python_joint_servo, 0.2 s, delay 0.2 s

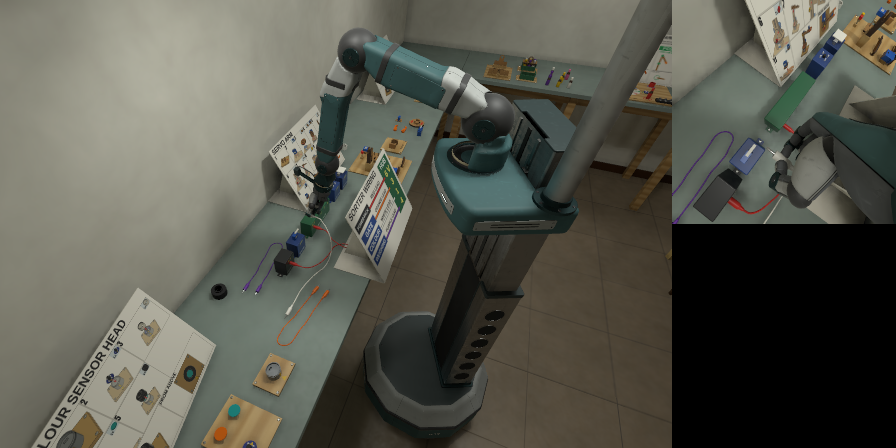R joints 26 66 106 -2 92, 497 -178 159, 41 47 -78, -29 -75 -60, 0, tips 18 35 106, 19 55 107, 7 45 63. Torso joints 943. Base. Camera 430 766 1043, -2 -72 -70, -100 3 0
arm.servo_j([0.457, 1.147, 1.846, -0.027, 1.611])
arm.gripper.move(0.000)
arm.move_thumb(0.018, 0.035, 0.106)
arm.move_index(0.019, 0.055, 0.107)
arm.move_middle(0.007, 0.045, 0.063)
torso.move(0.943)
base.move(0.000, 0.000, 0.000)

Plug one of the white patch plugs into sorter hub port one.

arm.servo_j([0.628, 1.341, 1.727, -0.110, 1.441])
arm.move_thumb(0.021, 0.053, 0.098)
arm.move_index(0.024, 0.035, 0.087)
base.move(0.000, 0.000, -0.001)
